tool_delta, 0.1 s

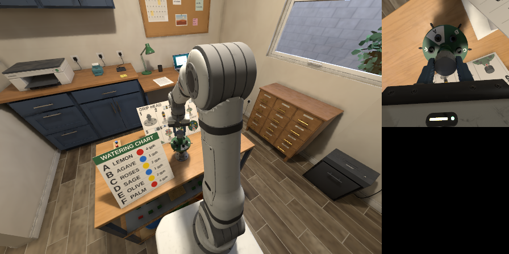R -63 519 507, 0 100 0, -99 0 -11, 40. Base. Camera 743, 0 68 73, 100 0 0

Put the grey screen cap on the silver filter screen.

R500500506500500500494 B500500500
